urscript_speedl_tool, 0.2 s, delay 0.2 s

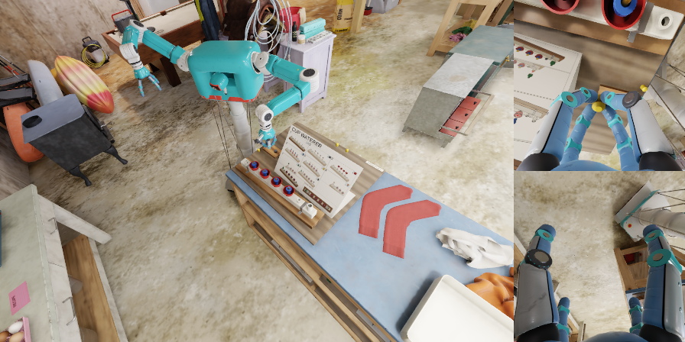R -739 613 1202, 1 100 -2, 94 -1 -34, 126, tips 0 -73 123, 72 0 123, 0 72 123, -72 0 123. L -53 844 847, 0 100 -1, -98 -1 -19, 12, tips 0 11 123, 12 0 123, 0 -14 123, -13 0 123. Base. Camera 1849, -11 78 62, 99 14 0

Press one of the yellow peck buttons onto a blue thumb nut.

speedl(in_tool([0.000, 0.000, 0.000, 0.00, 0.00, 0.00]), a=5) # right
rq_move(0) # right
set_thumb([0.000, 0.000, 0.000]) # right
set_index([0.000, 0.000, 0.000]) # right
set_middle([0.000, 0.000, 0.000]) # right
set_ring([0.000, 0.000, 0.000]) # right
speedl(in_tool([0.219, 0.081, 0.018, 0.00, 0.00, 0.00]), a=5) # left
rq_move(255) # left
set_thumb([0.000, 0.000, 0.000]) # left
set_index([0.000, 0.000, 0.000]) # left
set_middle([0.000, 0.000, 0.000]) # left
set_ring([0.000, 0.000, 0.000]) # left
set_base([0.000, 0.000, 0.00])
